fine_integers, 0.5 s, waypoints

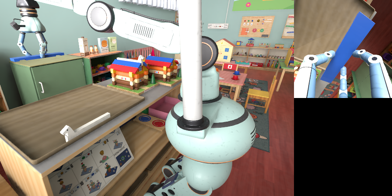R 609 264 1081, 0 1 -100, 100 0 0, 50, tips 0 -31 147, 29 18 147, -29 18 146. Base. Camera -221 622 1197, 51 -76 -40, -83 -56 1
60938,26420,108099,-22206,-22164,-112,5031,0,-3105,14700,2933,1805,14715,-2881,1800,14635,0,0,0

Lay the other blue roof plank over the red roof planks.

60926,26382,108146,-22210,-22168,-103,3547,0,-1206,13965,2177,464,14348,-2182,460,14232,-1,-3818,-19
